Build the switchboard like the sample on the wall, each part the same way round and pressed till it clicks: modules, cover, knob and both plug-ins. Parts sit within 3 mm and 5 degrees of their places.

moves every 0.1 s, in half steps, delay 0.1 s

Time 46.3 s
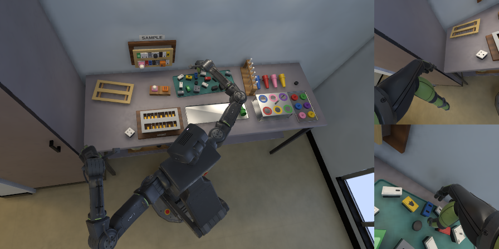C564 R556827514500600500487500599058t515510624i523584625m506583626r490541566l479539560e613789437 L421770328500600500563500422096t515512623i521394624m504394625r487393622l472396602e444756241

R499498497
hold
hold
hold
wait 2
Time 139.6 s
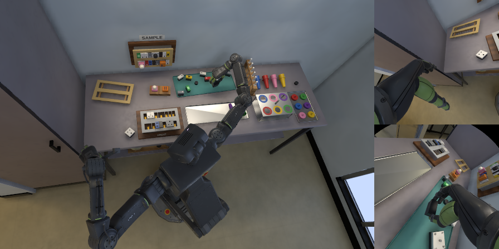C564 R588821489499600500408499460038t514520624i524574625m505573625r490540559l479539554e620787432 L421770328500600500563500422096t515512623i521394624m504394625r487393622l472396602e444756241

R404482430501458498500
R400494428500456500500r500501499l500501499
R400500428497456501500e477498513
R400500428497456501500e470496518
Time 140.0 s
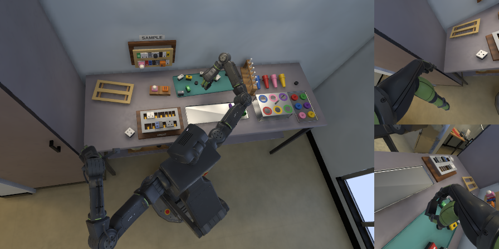C564 R568813474500600501424501435038t514521624i524574625m505573625r490541557l479540552e619787433 L421770328500600500563500422096t515512623i521394624m504394625r487393622l472396602e444756241

R400498428499456502500r499501499l500501499e460498524
R398498427500456500500e449498528
R400498428500458500500
R402500429497458501500
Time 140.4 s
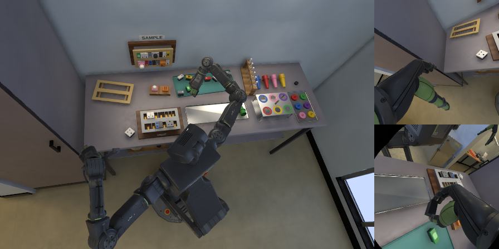C564 R547813459500600501450501414038t514521624i524574625m505573625r490542556l478541551e610786438 L421770328500600500563500422096t515512623i521394624m504394625r487393622l472396602e444756241

R402500429497458501500
R402498429500456500500e409492527
R403498427500456500500
R403498427500458500500
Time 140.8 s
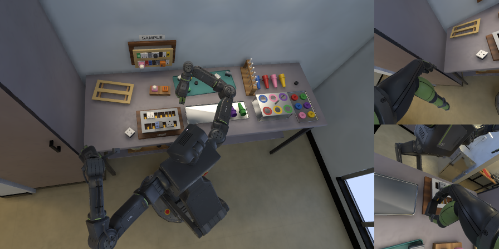C564 R526813443500600500480501402038t514521624i524574625m505573625r490542556l478541551e593785445 L421770328500600500563500422096t515512623i521394624m504394625r487393622l472396602e444756241

R406504429499460502500
R414514435499462502500
R443530457499474502500e431506498
R474540480500488500500
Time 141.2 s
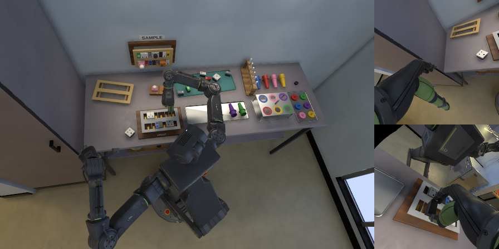C564 R505815428500600500511500401038t514521624i524574625m505573625r490542556l478541551e569786447 L421770328500600500563499422096t515512623i521394624m504394625r487393622l472396602e444756241

R494528495499496502500
R503510499
hold
hold
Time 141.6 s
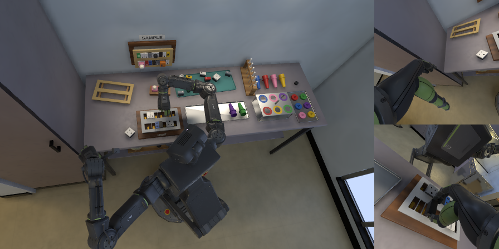C564 R502821425500600500517500401038t514521624i524574625m505573625r490542556l478541551e565787447 L421770328500600500563500422096t515512623i521394624m504394625r487393622l472396602e444756241

R502498501
hold
hold
hold
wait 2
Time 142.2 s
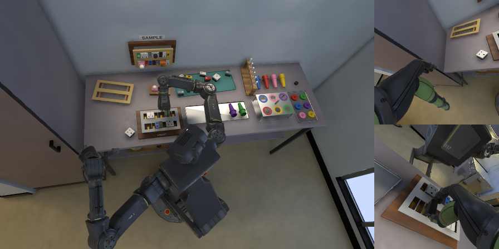C564 R502820425500600500517500401038t514521624i524574625m505573625r490542556l478541551e565787447 L421770328501600500563500422096t515512623i521394624m504394625r487393622l472396602e444756241

R504498500
R506498501
hold
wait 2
R498502499499510488500
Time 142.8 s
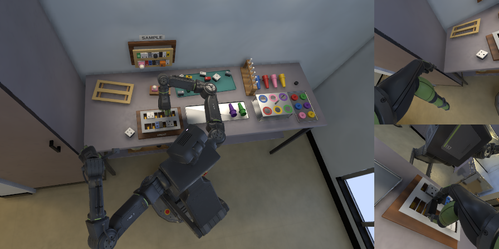C564 R502820426500600500517500401038t514521624i524574625m505573625r490542556l478541551e566787447 L421770328501600500563500422096t515512623i521394624m504394625r487393622l472396602e444756241

R496504500498518481500
R496502500498512487500
R500500500500504496500
R502506501
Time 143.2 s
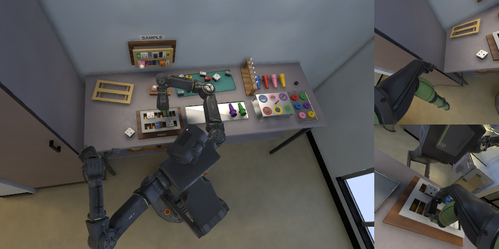C564 R502821425509600498508498400038t514521624i524574625m505573625r490542556l478541551e563787447 L421770328501600500563500422096t515512623i521394624m504394625r487393622l472396602e444756241

R504512502
R503518499
R503518499
R502518501
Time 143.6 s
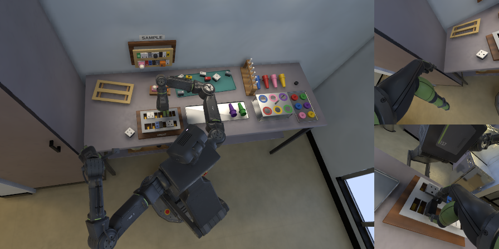C564 R502824426509600499508498400038t514521624i524574625m505573625r490542556l478541551e563789447 L421770328501600500563500422096t515512623i521394624m504394625r487393622l472396602e444756241

R502516501
R504518502
R504522502
R504524502
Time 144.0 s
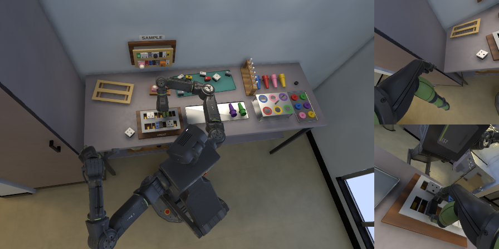C564 R501826425509600499508498400038t514521624i524574625m505573625r490542556l478541551e564790447 L421770327501600500563500422096t515512623i521394624m504394625r487393622l472396602e444756241

R504524500i497472491m500485494r500501500
R505530498498500499500i496473493m501492497
R505534498
R505528498
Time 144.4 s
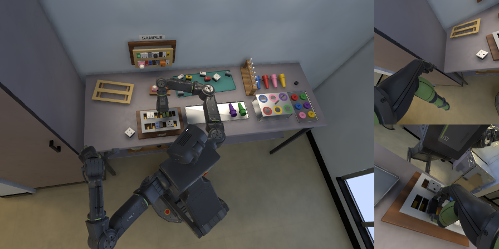C564 R501829426508600499507498400030t514523623i525576625m505560621r490543556l478541551e564792447 L421770327501600500563500422096t515512623i521394624m504394625r487393622l472396602e444756241

R505522498
hold
hold
R503512499t502523494i498486498m500496499
R502502501t499500500i500499500m500499500e496494500
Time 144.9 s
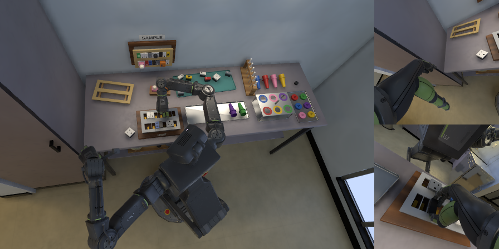C564 R501830426508600498507498400030t515523623i525576625m505560621r490543556l478541551e564792447 L421770327501600500563500422096t515512623i521394624m504394625r487393622l472396602e444756241

R502500501t500498500i500502500m500502500
R502496501t500496500i500503500m500504500
R503474499t500489500i499509500m500515502r500499502l500499501
R507450504502504501500t500489500i499511500m501521503r500497503l501497503
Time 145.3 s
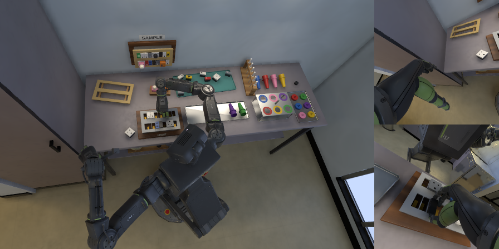C564 R501829426509600498508498400038t515519624i525580625m505563621r490543556l478541551e563791446 L421770328501600500563499422096t515512623i521394624m504394625r487393622l472396602e444756241

R531446527502520501500t500494501i499505500m501517503r500498506l501498505
R557456555501540503500i499497500m501507502r500499504e586480504
R578474575501554503500i499494500r500500503e615488499
R590490583501562503500t500501500r500500502l500500502e619500492
